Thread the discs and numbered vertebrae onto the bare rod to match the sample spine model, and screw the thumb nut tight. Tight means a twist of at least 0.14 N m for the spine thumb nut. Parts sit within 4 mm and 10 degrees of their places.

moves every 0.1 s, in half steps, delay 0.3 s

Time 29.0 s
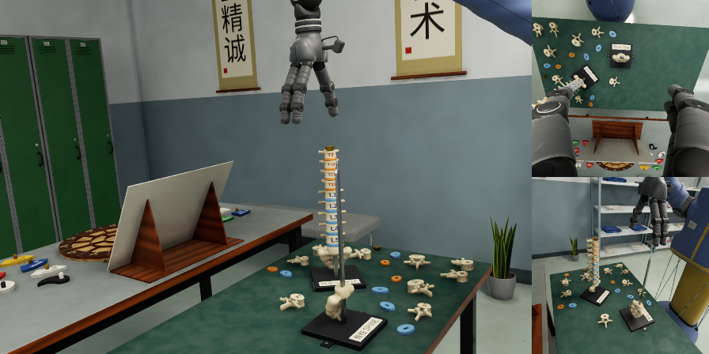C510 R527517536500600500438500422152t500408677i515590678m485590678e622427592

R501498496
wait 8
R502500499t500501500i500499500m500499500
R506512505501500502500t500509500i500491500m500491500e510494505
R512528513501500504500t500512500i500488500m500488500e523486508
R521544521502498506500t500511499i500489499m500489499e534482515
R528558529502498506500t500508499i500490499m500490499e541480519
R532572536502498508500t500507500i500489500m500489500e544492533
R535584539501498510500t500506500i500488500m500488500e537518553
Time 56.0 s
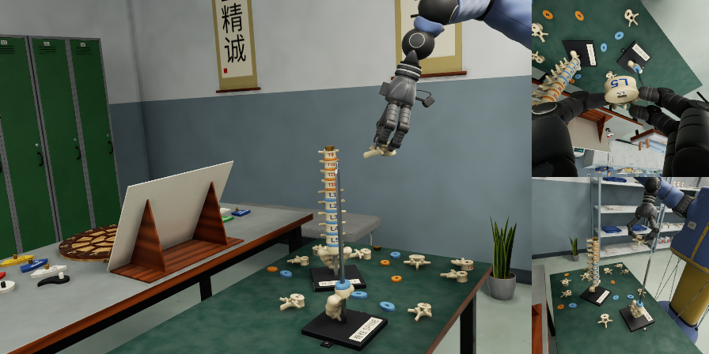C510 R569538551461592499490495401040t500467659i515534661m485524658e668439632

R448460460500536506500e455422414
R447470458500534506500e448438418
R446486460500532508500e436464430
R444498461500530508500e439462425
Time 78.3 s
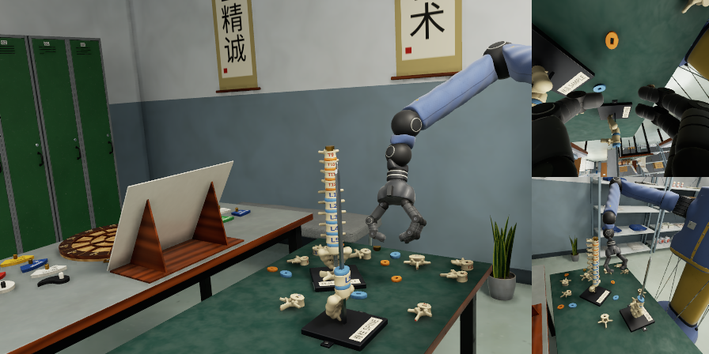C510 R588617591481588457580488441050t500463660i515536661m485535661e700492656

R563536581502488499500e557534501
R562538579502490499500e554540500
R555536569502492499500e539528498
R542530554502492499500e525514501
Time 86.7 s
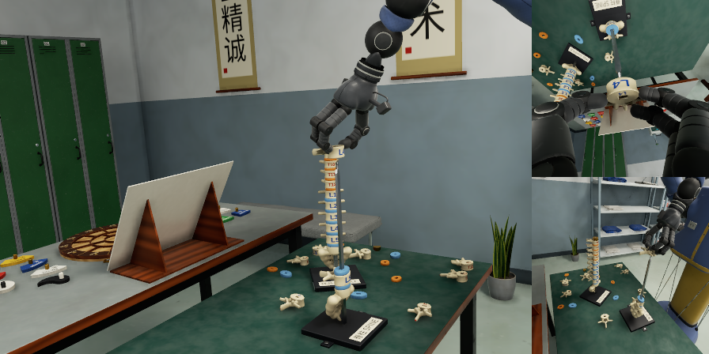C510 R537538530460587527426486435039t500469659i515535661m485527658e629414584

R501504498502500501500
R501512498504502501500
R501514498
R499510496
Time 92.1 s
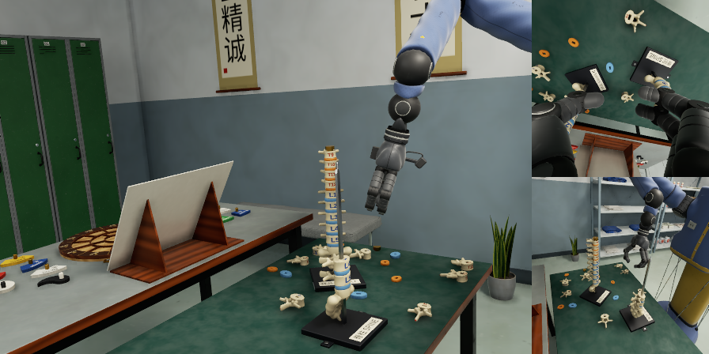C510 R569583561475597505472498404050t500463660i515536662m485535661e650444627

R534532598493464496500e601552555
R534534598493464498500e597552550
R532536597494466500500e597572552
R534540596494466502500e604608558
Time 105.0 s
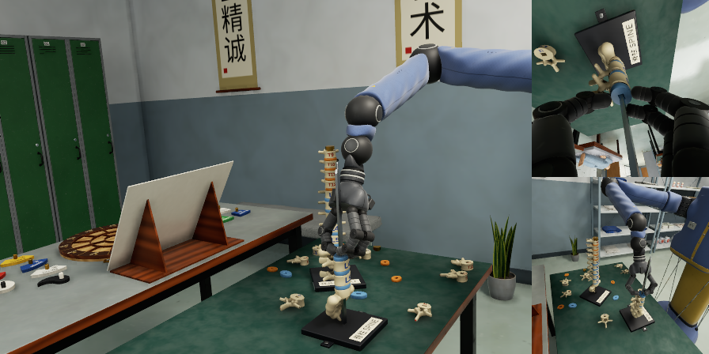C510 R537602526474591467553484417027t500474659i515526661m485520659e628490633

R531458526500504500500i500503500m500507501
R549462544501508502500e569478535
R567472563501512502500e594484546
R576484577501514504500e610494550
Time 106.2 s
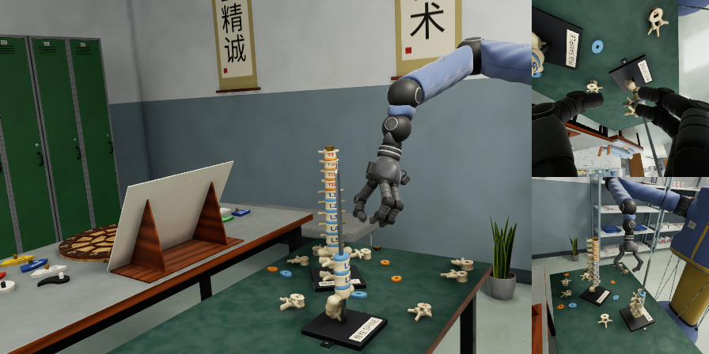C510 R565593564462589475534489407049t500463659i515535661m485535660e680488653

R514534607501520504500e578526508
R510536606501520502500
R505538605500518500500
R503538606502518499500
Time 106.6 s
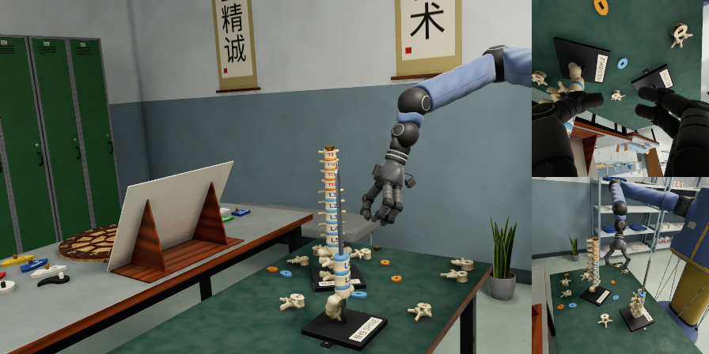C510 R570599587456588481521490403049t500463659i515535661m485535660e699495657

R501540604502518499500e534524502
R502544602500518500500e530522501
R501544600500518500500
R506548601501518498500
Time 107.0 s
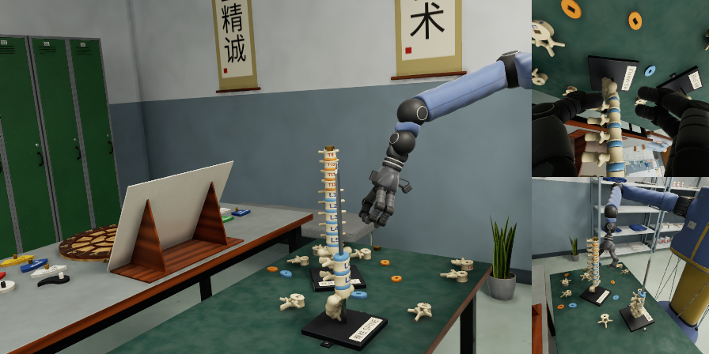C510 R571608610454588487508489401049t500463659i515535661m485535660e708501657

R507552598502518499500
R510554593502516499500
R513556577502512499500e506524500
R511550557501510502500
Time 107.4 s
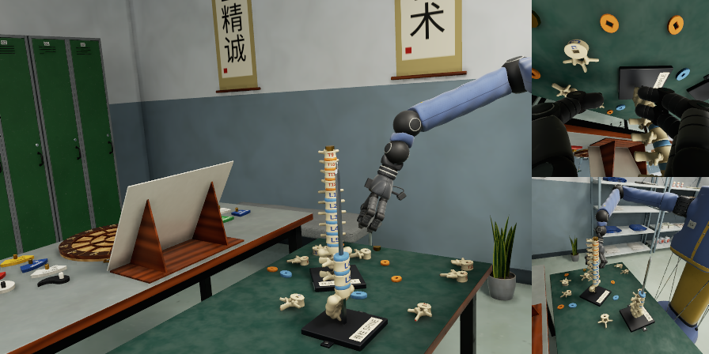C510 R571618632454588492495488401049t500463659i515535661m485535660e712506657

R509540535502508501500
R507530517502506501500
R504518505
R502510499
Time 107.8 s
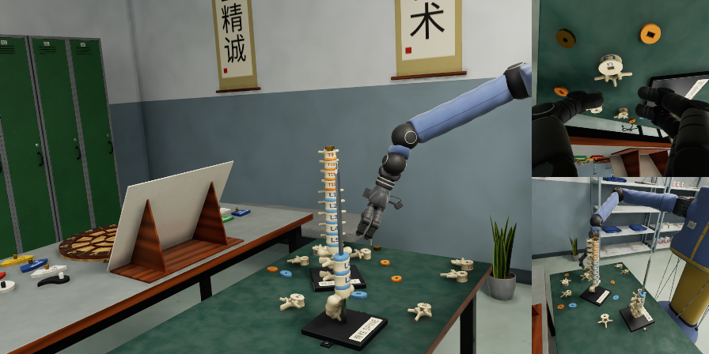C510 R573630647453588495487488402049t500463659i515535661m485535660e713510657

hold
hold
hold
R501498498
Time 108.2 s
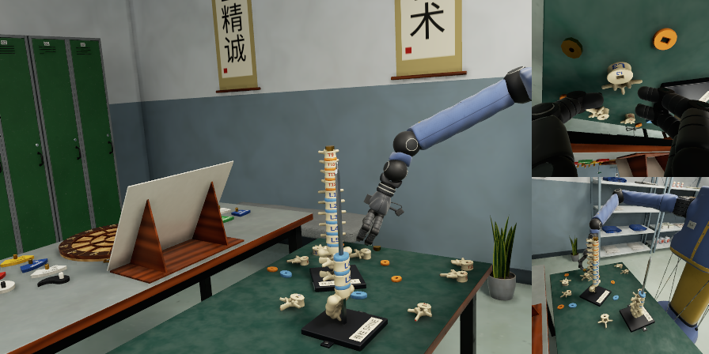C510 R574634649453588497486489402049t500463659i515535661m485535660e713512657

hold
R501504498
R499514496
R499530496
R501540498
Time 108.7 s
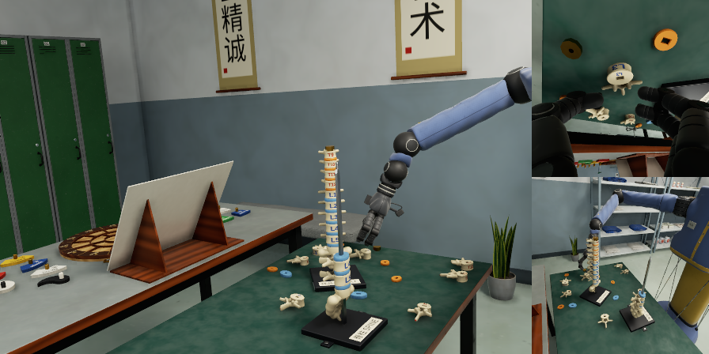C510 R574635649453588497486489402049t500463659i515535661m485535660e713512658

R501534498e492516500
R499520498e492508500
R499510496
R499504498
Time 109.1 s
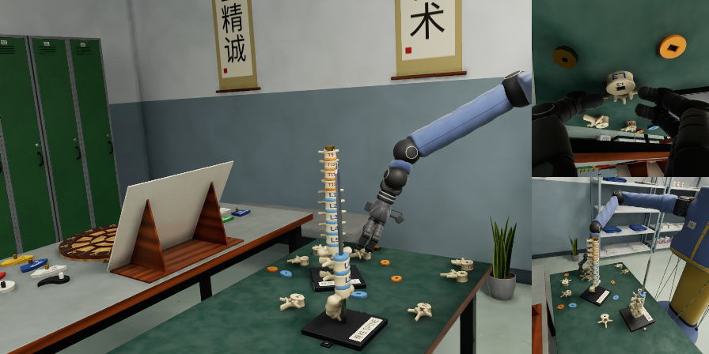C510 R574642649453588497485489402049t500463659i515535661m485535660e711516658

R501502498
hold
hold
hold
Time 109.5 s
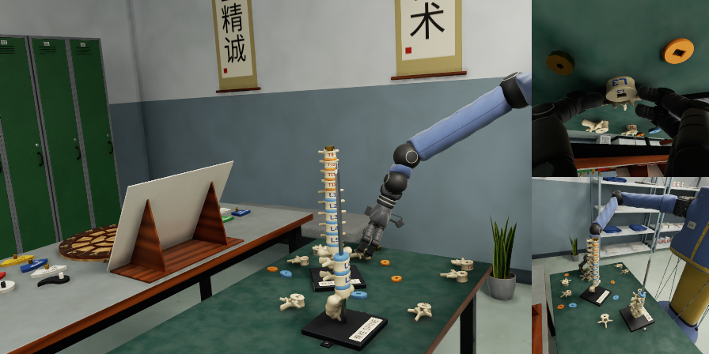C510 R573644648453588497486489402049t500463659i515535661m485535660e711516658

Rt500509500i500492499m500492500
Rt500502500i500499500m500499500
Rt500502499i500498499m500498499
Rt500502497i500498498m500499498
Rt500503498
Rt500506498i500495498m500496499
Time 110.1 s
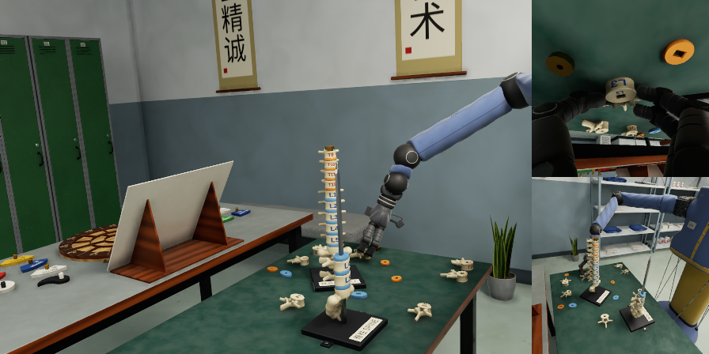C510 R574645648453588497486489402043t500466659i515533661m485531660e711516658

Ri500495499
Rt500504500
Ri500494499m500498500
Rt500504499
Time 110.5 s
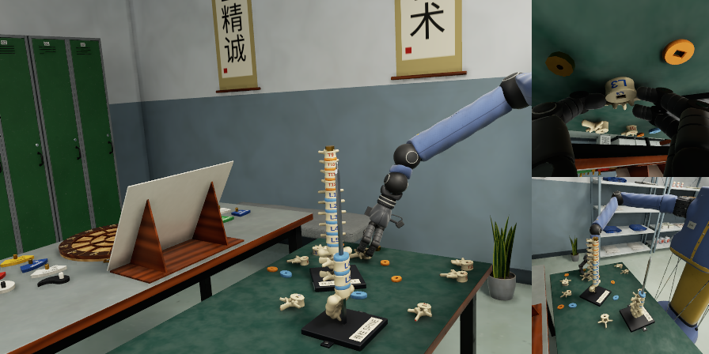C510 R574645648453588497486489402040t500468658i515532660m485529659e711516658

hold
Ri500493498m500499500
R499494498
R499488498
R499482498
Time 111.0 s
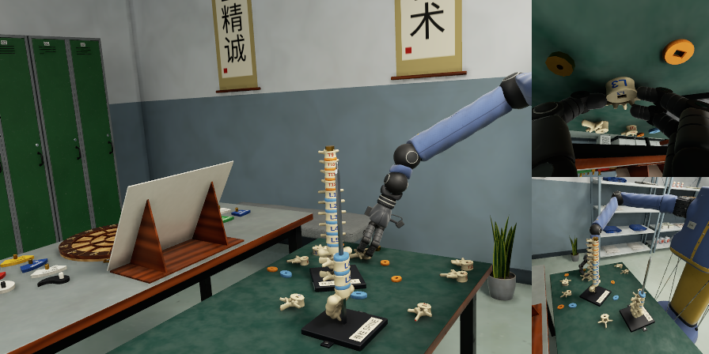C510 R574645648453588497486489402038t500469658i515532660m485526658e711516658

R502474493
R502464487500502500500
R504452474500504500500
R506442458500506500500
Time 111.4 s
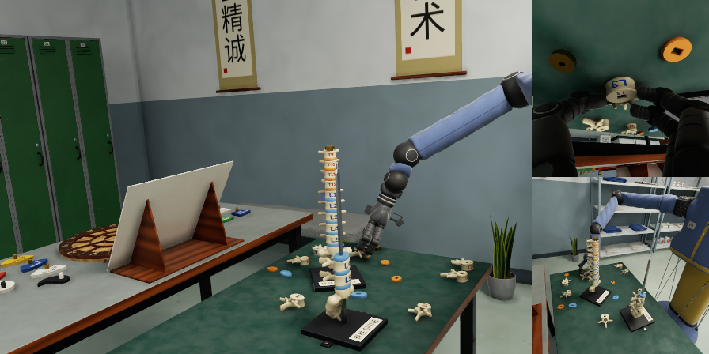C510 R574642648453588497485489402038t500469658i515532660m485526658e712515658

R509432441502508499500e510470499
R509424428501510498500
R507416420501512498500
R504416419503514495500
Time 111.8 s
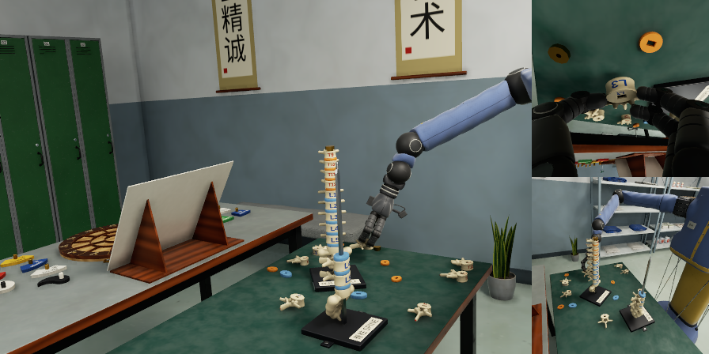C510 R575631641453588499481489402038t500469658i515532660m485526658e715511657

R500416418503514495500e466458500
R496414420503514495500e456450499
R494412420503514495500e444442496
R490412421505514494500e436436495
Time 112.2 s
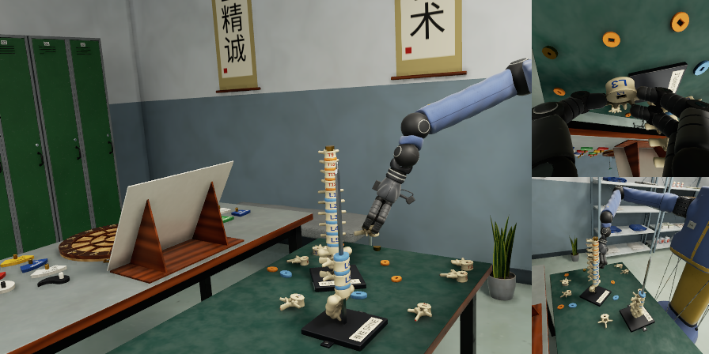C510 R577614625454589506472492404038t500469658i515532660m485526658e712503657

R487412423505514494500e424434490
R483410426503516497500e418430484
R480408427503516497500e414424478
R477408425503516497500e413422475
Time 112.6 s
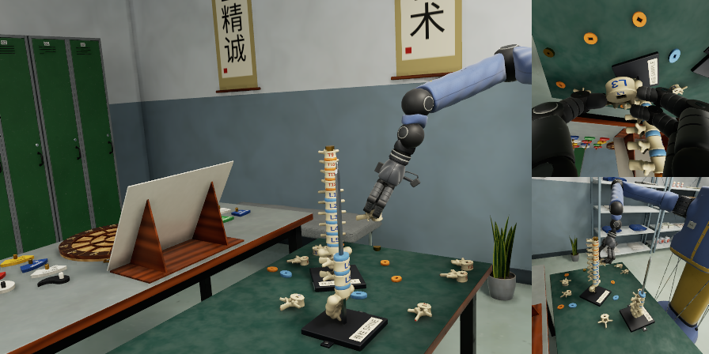C510 R575596609457590512462495408038t500469658i515532660m485526658e699490656

R475410424501516498500e412420466
R469410428502516499500e417418461
R468410428502516501500e419418456
R466412429501516502500e425422452
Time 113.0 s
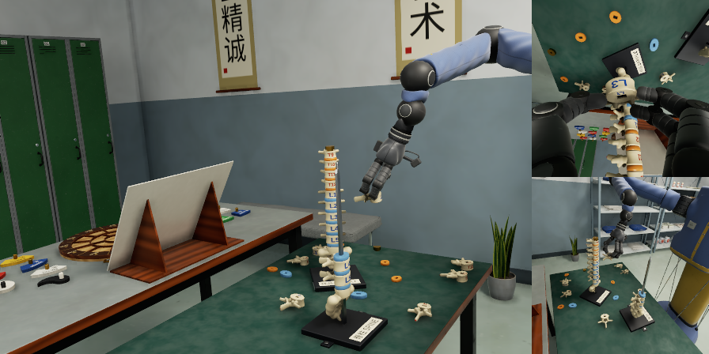C510 R571578595459589519452496413038t500469658i515532660m485526658e681473650

R462414430499516502500e430426448
R457416429499514504500e435432447
R457420427499514504500e437436446
R456422424497512505500e441440443
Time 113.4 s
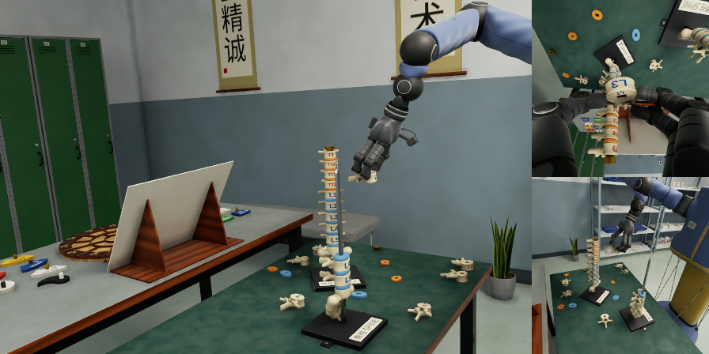C510 R564561581460589523442495419038t500469658i515532660m485526658e665456640

R453426422498512507500e447424430
R451434421498512507500e459394408
R452440419498512507500e470372384
R450444413497510505500e469384380
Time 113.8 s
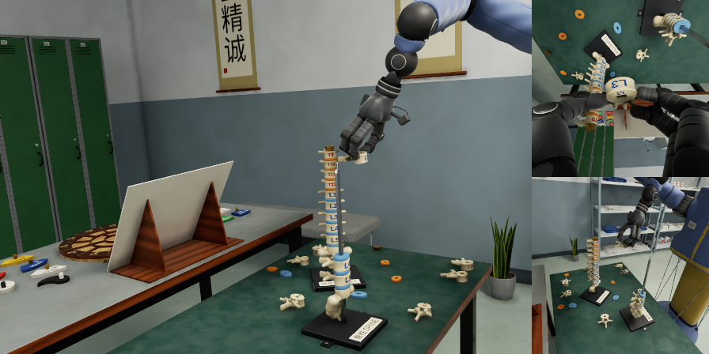C510 R555545566459587526435492425038t500469658i515532660m485526658e652440626

R450454406497510505500e456428398
R452470404497510505500e439466416
R455488409497510505500e433484424
R465504419499508502500e446474418
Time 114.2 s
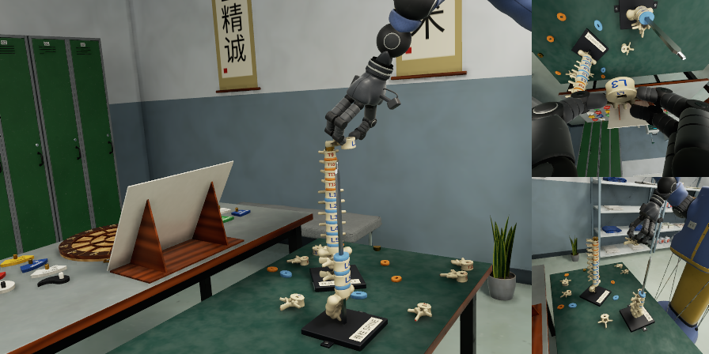C510 R545534548458586529429489430038t500469658i515532660m485526658e643417601

R478516434499504502500e463472421
R488520455499502502500e474486449
R497518478499502502500
R500514492
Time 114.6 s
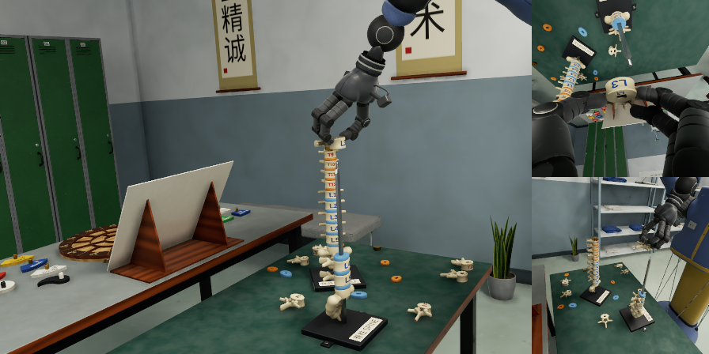C510 R537535532458586530425487435038t500469658i515532660m485526658e632411582

R499508498500500500500
hold
hold
hold
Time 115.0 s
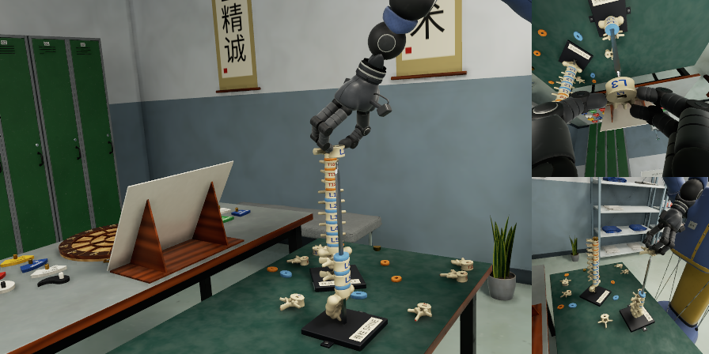C510 R537538530458585530424486436038t500469658i515532660m485526658e629412579

R501498496
hold
hold
R499504496
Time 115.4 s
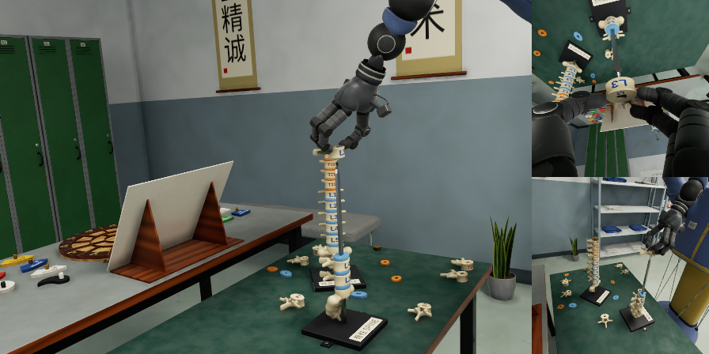C510 R537538529458585531425486436038t500469658i515532660m485526658e629412579

R501510496502500499500
R501512496
R501510496502500501500
R501510496
R501510498
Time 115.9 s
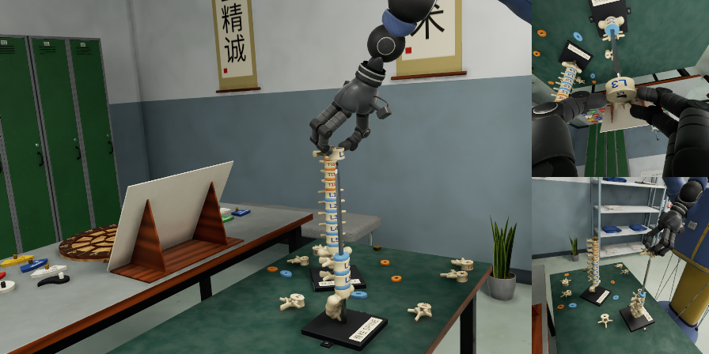C510 R537540529458585531425486436038t500469658i515532660m485526658e627412579

R499514498
R499518498
R501524496
R501528496
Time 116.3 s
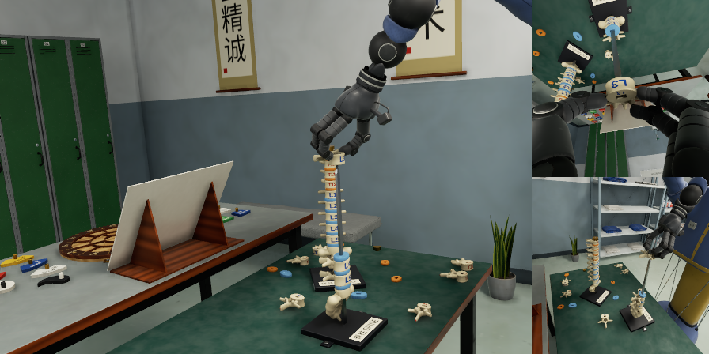C510 R537542529458585532425486436038t500469658i515532660m485526658e625414578

R501534496e479518500
R501540498e477522499
R501552496e469530501
R501564496e461540504
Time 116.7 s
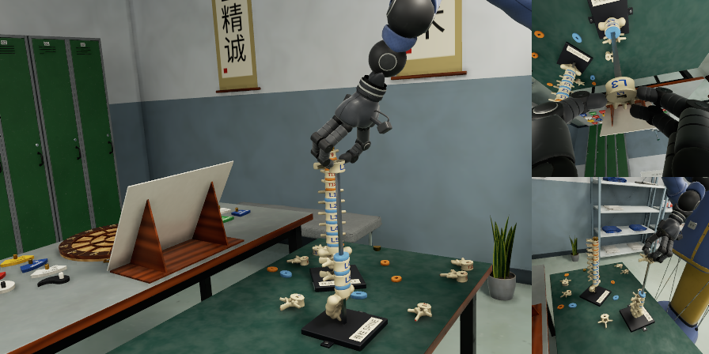C510 R537548529458585532425486436038t500468658i515532660m485526658e622417578

R499576498e454546501
R501584498e448554501
R501588496e448558499
R501588498e448562499
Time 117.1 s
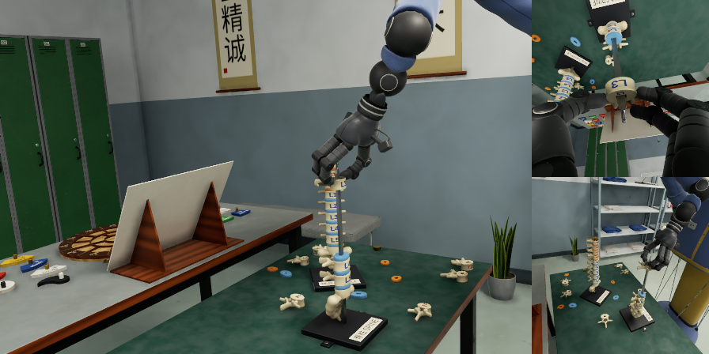C510 R537560529458585532425486436038t500468658i515532660m485526658e614424578

R501588498e449564499
R501584498e454562500
R501574496e460556500
R501556496e471546501
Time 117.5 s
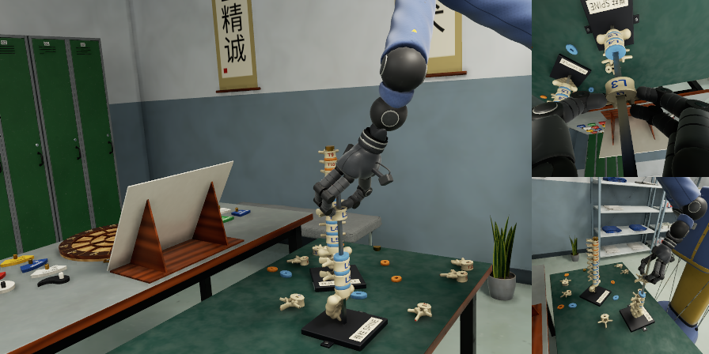C510 R537579529458585532425486436038t500468658i515532660m485526658e603436577

R501538498e480534502
R501524498e486524502
R501512498
R501508498
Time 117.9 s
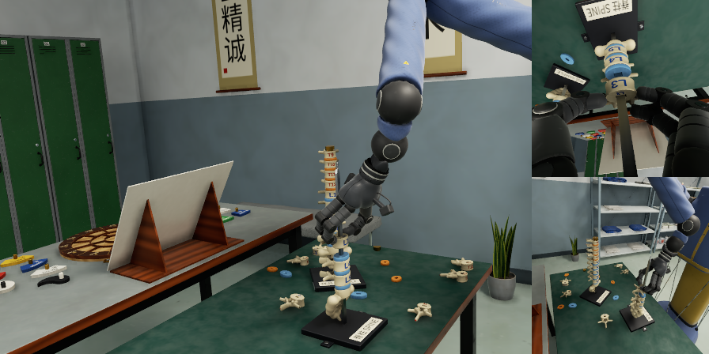C510 R537594529458585531425486436038t500468658i515532660m485526658e596445575

hold
hold
hold
R501500498t500504499i500495498
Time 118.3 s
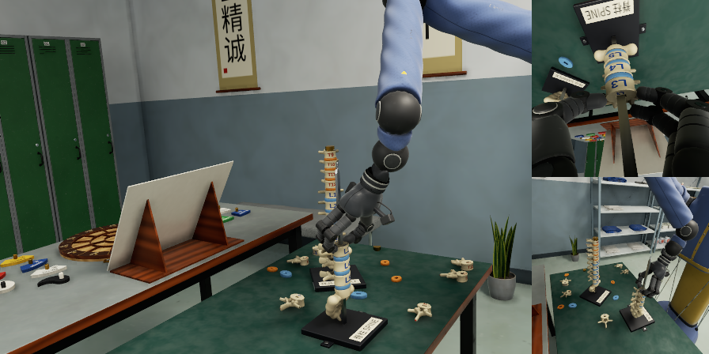C510 R537597529458585531425486436038t500468658i515532660m485526658e595447575

Rt500501500i500498500
Rt500499500i500501500m500501500
R501496498t500497500i500502500m500502500
R501490496t500496500i500503501m500504500
R505484494t500496501i500503503m500504500
R510472491i500502502m500506501
R516460485i500500499m500505502
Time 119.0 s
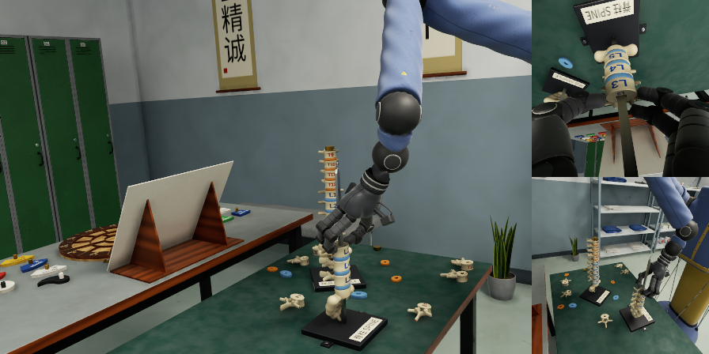C510 R537596529458585531425486436042t500466658i515534661m485527658e595446576

R533452471499504496500m500504502e517462486
R553454463496508495500e518458478
R577468466495516489500e516468485
R595486481491524486500m500501500e516482505
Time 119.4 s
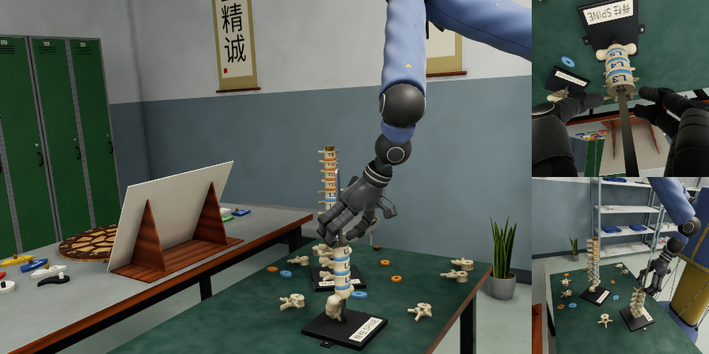C510 R540590527458585531425486436049t500463659i515536662m485533660e598440574

R595506517488528483500e522502544
R584524554486530481500e533520580
R563538583485532479500e541536607
R544546595484534482500e549550617
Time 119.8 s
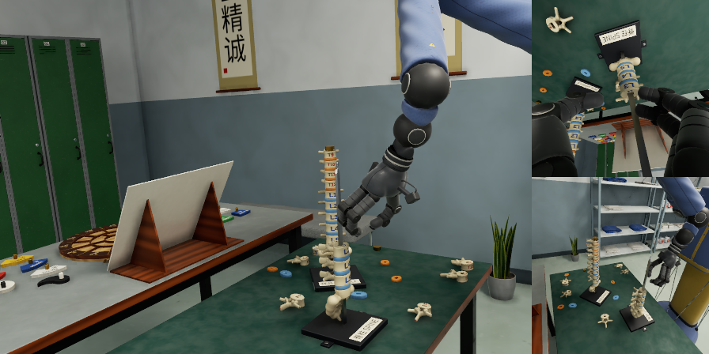C510 R557585522468589532416489447049t500463659i515535661m485534661e602435575

R522550600485536484500e551558618
R509556598483536486500e554564613
R495562594483534491500e550570602
R485568588484532495500
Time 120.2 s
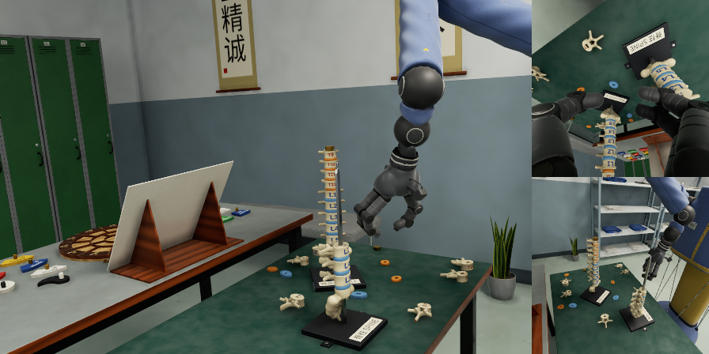C510 R569594540486595527405496468049t500463659i515535661m485535661e612444597

R475578581484532496500
R467584569484532501500
R462592554484530503500e520594559
R460594540485528505500
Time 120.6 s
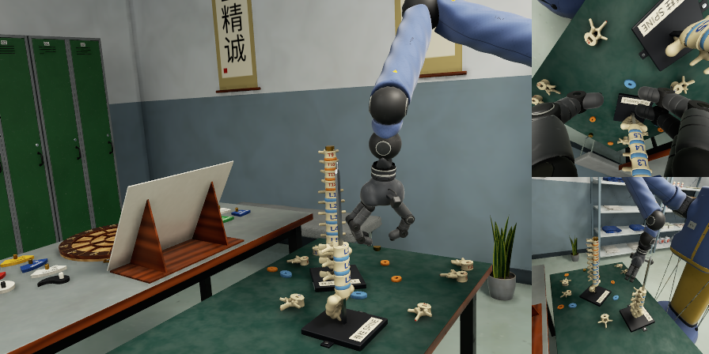C510 R567608559499599516400500492049t500463659i515535661m485535661e620460616

R465586523489522504500e512612546
R474574512490518503500e512610540
R484556503492512502500
R491538499495508504500
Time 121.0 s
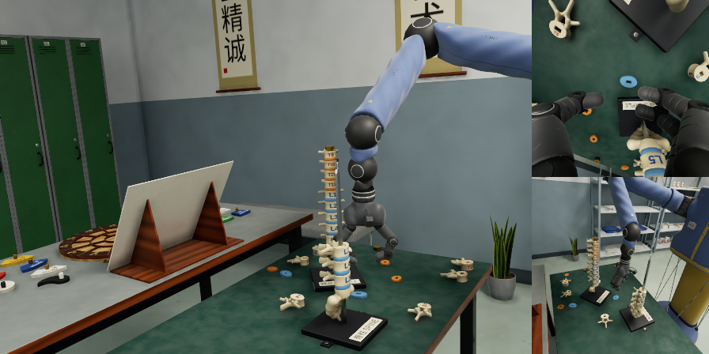C510 R559627570501600505401500514049t500463659i515535661m485535661e623480627

R497520497499504502500
R499510496
hold
R499500498
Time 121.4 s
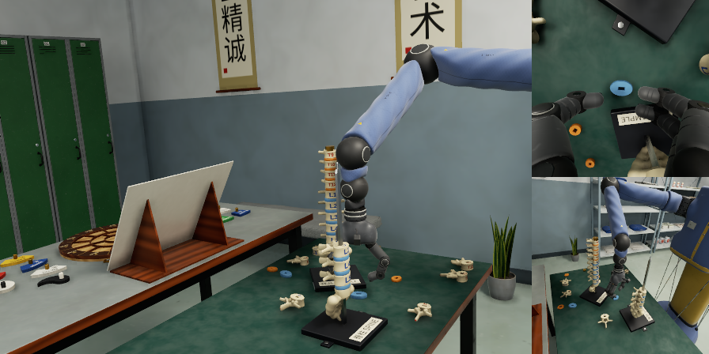C510 R556638571500600499403501522049t500463659i515535661m485535661e624492630

hold
hold
R501504498t500501500e504516505
R501514498t500503499i500498499m500498499e507534510
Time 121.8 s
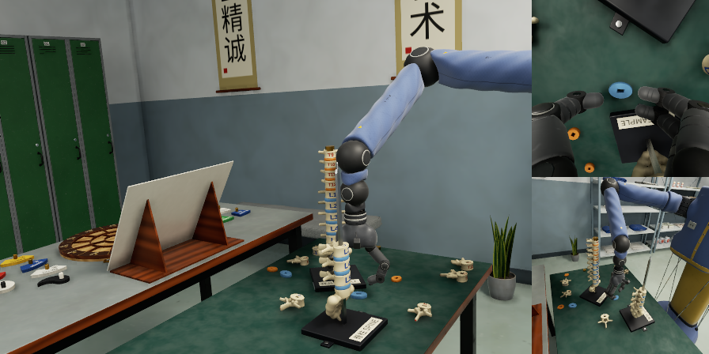C510 R556639571500600500403500522049t500463659i515535661m485535661e624492630

R501532498i500497499e509558514
R499542498i500498500
R499538498t500503499i500497499m500498499
R501522496t500499501i500499500m500499500
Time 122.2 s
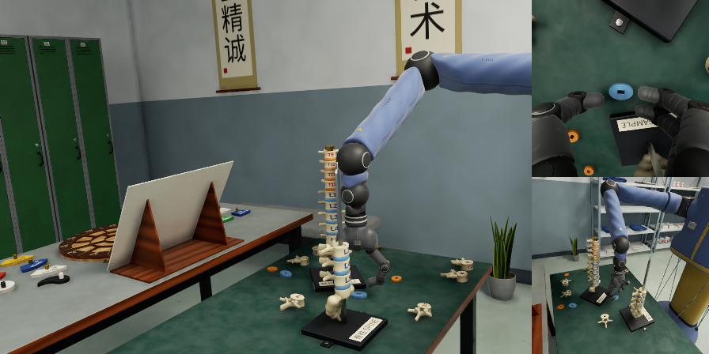C510 R556643571500600499403500522046t500465659i515534660m485534660e625498632

R501508496t500499500
R501504498t500499500m500500501
R499502498
R499502498
